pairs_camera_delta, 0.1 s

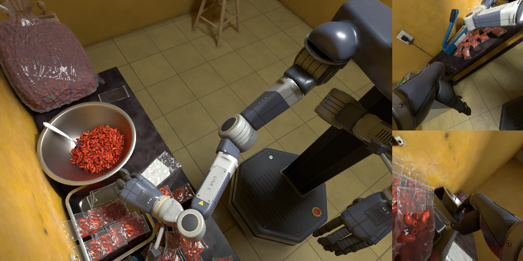R -211 169 699, -57 -5 82, -65 -58 -49, 11, tips 15 28 125, 15 65 126, 6 44 74, -10 40 66, -21 39 60. L 336 221 586, -7 50 86, 84 -44 32, 96, tips 15 12 123, 21 -106 124, 4 -106 125, -13 -107 122, -28 -104 102. Camera 1520, 7 -50 -86

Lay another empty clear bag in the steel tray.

R: position x=+14 y=-11 z=-11 rotation rx=+0.1 ry=+0.0 rz=+0.1 grip=+1 thumb thumb_x=+0 thumb_y=+0 thumb_z=+0 index index_x=+0 index_y=+0 index_z=+0 middle middle_x=+0 middle_y=+0 middle_z=-1 ring ring_x=+0 ring_y=+0 ring_z=+0 little little_x=+0 little_y=+0 little_z=+0 | L: rotation rx=+0.0 ry=-0.1 rz=+0.0
